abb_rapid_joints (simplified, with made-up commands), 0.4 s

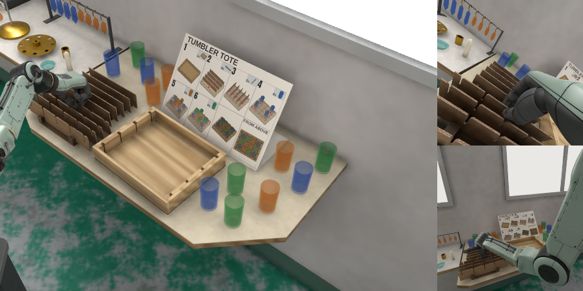R joints 8 8 85 -30 -59 44, 638 -153 74, 10 -10 -99, 71 -69 14, 0, tips 20 46 149, 31 65 151, 8 65 151, -13 48 80. Torso joints 802. Base. Camera -646 -470 1160, 69 -9 -72, -10 -99 3
MoveAbsJ [7.8,8.3,85.4,-29.6,-58.6,44.3], v10, fine, tool0;
g_MoveTo 0.3;
Set_thumb [19.8,45.6,149.3];
Set_index [30.9,64.7,150.9];
Set_middle [8.1,65.2,150.8];
Set_ring [-13.2,48.3,79.9];
Set_torso [802.2];
Set_base [0.0,0.0,0.0];

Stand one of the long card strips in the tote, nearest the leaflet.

MoveAbsJ [7.9,8.4,91.7,-27.9,-64.2,40.8], v100, fine, tool0;
g_MoveTo 0.0;
Set_thumb [20.9,57.3,144.1];
Set_index [29.0,57.2,147.4];
Set_middle [7.6,59.7,147.4];
Set_ring [-13.2,48.3,75.2];
Set_base [0.2,0.0,0.0];
